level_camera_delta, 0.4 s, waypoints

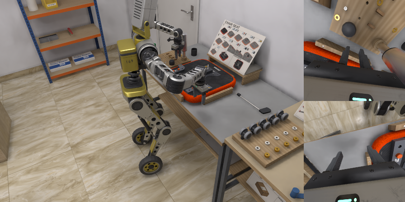R 234 1004 1262, 1 100 0, -47 0 88, 75. L 149 1019 1875, 0 100 1, 73 -1 68, 29. Base. Camera 1127, -4 62 78, 100 7 0

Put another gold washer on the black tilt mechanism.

R500500500 L445511574500500501500 B500500500
